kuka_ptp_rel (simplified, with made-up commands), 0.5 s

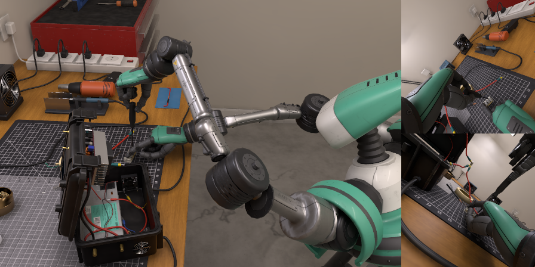R joints 132 -19 -91 52 -116 32 -137, 646 361 -7, 33 40 -86, 54 66 52, 0, tips 33 78 94, 29 110 121, 5 40 64, -10 37 59, -22 37 55. L joints -4 133 60 72 90 -83 38, 676 376 165, 8 9 -99, -92 -37 -11, 3, tips 15 -36 124, 15 -62 125, 7 -45 63, -10 -43 56, -22 -42 51. Torso joints 16. Camera -68 869 685, 58 -58 -56, -69 -72 3

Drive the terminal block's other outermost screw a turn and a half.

R: PTP_REL {A1 -0.02, A2 -0.13, A3 -0.03, A4 -0.12, A5 -0.02, A6 0.01, A7 0.01}
L: PTP_REL {A1 -3.35, A2 11.76, A3 -3.76, A4 -10.22, A5 -3.81, A6 -14.31, A7 28.47}
L: GRIP(0.0)
L: SET_thumb({thumb_x 1.2, thumb_y -0.2, thumb_z -0.1})
L: SET_index({index_x -0.2, index_y -1.0, index_z 0.8})
